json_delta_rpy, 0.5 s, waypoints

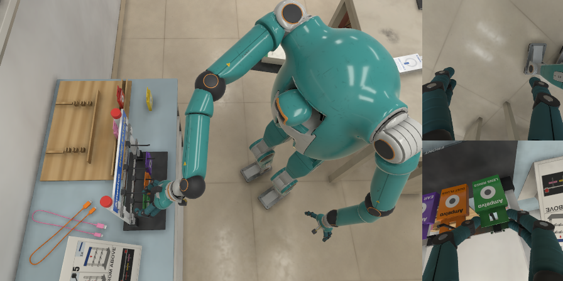R 683 -42 921, 61 -35 -71, 61 78 14, 45, tips 0 -28 146, 12 31 147, -12 36 147. L 31 364 351, 0 0 -100, 2 -100 0, 126, tips 0 75 145, 12 -74 147, -12 -74 147. Base. Camera 629 243 1916, -23 -33 -92, -85 53 3

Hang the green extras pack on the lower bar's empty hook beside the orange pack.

{"right": {"position": {"x": 0.1, "y": 0.1, "z": 0.4}, "grip": 0.41, "thumb": {"thumb_x": 0.0, "thumb_y": -5.0, "thumb_z": 0.0}, "index": {"index_x": 0.0, "index_y": 4.0, "index_z": 0.0}, "middle": {"middle_x": 0.0, "middle_y": 0.2, "middle_z": -0.6}}, "left": {"position": {"x": -0.3, "y": 0.0, "z": 0.0}}, "base": {"forward": 0.0, "left": -0.2, "turn_left": 0.0}}
